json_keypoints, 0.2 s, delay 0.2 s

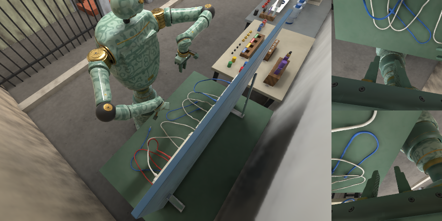R 339 -95 934, -24 43 -87, -87 -49 0, 34. L 324 142 1094, 1 0 -100, 0 -100 0, 30. Base. Camera 767 -500 1859, -36 36 -86, 77 64 -6
{"right": {"points": [367.3, -146.4, 1039.3, 362.0, -82.2, 934.5, 315.4, -108.5, 934.5]}, "left": {"points": [323.3, 142.8, 1214.5, 324.4, 117.2, 1094.6, 324.5, 167.5, 1094.4]}, "base": [0.0, 0.0, 0.000]}

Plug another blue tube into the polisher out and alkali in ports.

{"right": {"points": [354.4, -157.6, 975.8, 368.9, -78.8, 882.5, 316.2, -87.9, 881.9]}, "left": {"points": [323.2, 142.7, 1214.4, 324.2, 117.2, 1094.5, 324.3, 167.4, 1094.4]}, "base": [0.0, 0.2, 0.000]}
